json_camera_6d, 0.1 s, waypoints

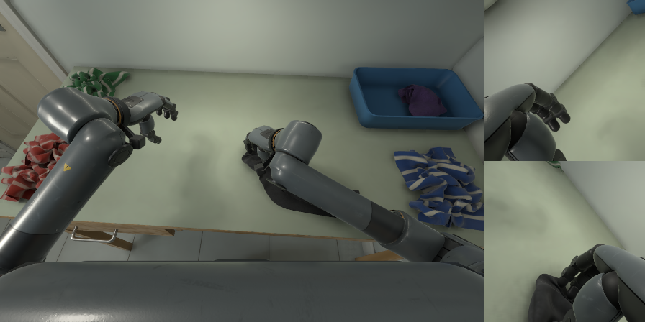R 47 -15 645, 0 49 87, -51 -75 42, 43, tips 16 14 124, 26 77 125, 6 70 125, -14 66 121. L -198 -87 554, 6 36 93, -34 88 -32, 54, tips 17 -11 123, 27 -82 125, 6 -82 124, -16 -82 121. Base. Head 0 60. Camera 1370, 0 -50 -87
{"right": {"position": [0.047, -0.015, 0.645], "rotation": [-0.861, 0.445, -0.246, -0.508, -0.752, 0.420], "gripper": 0.043, "thumb": [0.016, 0.014, 0.124], "index": [0.026, 0.077, 0.125], "middle": [0.006, 0.070, 0.125], "ring": [-0.014, 0.066, 0.121]}, "left": {"position": [-0.198, -0.087, 0.554], "rotation": [0.938, 0.299, -0.176, -0.341, 0.885, -0.317], "gripper": 0.054, "thumb": [0.017, -0.011, 0.123], "index": [0.027, -0.082, 0.125], "middle": [0.006, -0.082, 0.124], "ring": [-0.016, -0.082, 0.121]}, "base": [0.000, 0.000, 0.000], "head": [0.000, 1.051]}

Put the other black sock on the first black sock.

{"right": {"position": [0.048, -0.012, 0.647], "rotation": [-0.861, 0.446, -0.246, -0.509, -0.748, 0.426], "gripper": 0.026, "thumb": [0.016, 0.021, 0.124], "index": [0.025, 0.067, 0.124], "middle": [0.006, 0.060, 0.124], "ring": [-0.013, 0.057, 0.120]}, "left": {"position": [-0.198, -0.087, 0.555], "rotation": [0.940, 0.295, -0.173, -0.336, 0.886, -0.318], "gripper": 0.054, "thumb": [0.017, -0.011, 0.123], "index": [0.026, -0.082, 0.124], "middle": [0.006, -0.080, 0.124], "ring": [-0.016, -0.082, 0.121]}, "base": [0.000, 0.000, -0.001], "head": [-0.003, 1.038]}
